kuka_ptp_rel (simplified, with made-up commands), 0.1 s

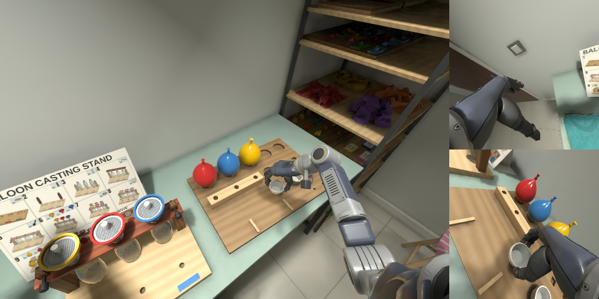R joints 46 38 -42 64 58 -77 -65, 547 -280 888, 0 0 -100, 59 81 0, 53, tips 15 11 125, 24 79 126, 6 78 126, -10 41 58, -22 41 53. L joints 50 95 64 84 -54 -107 -68, 162 683 1245, 0 0 -100, -60 -80 0, 96, tips 15 12 123, 21 -106 124, 4 -106 125, -13 -107 122, -28 -104 102. Torso joints 683. Base. Camera 115 -10 1548, 71 -9 -70, -13 -99 0

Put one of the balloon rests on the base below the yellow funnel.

R: PTP_REL {A1 1.69, A2 -2.86, A3 -2.08, A4 5.74, A5 -1.75, A6 -0.93, A7 3.16}
R: GRIP(37.6)
R: SET_ring({ring_x -0.5, ring_y 0.8, ring_z -1.0})
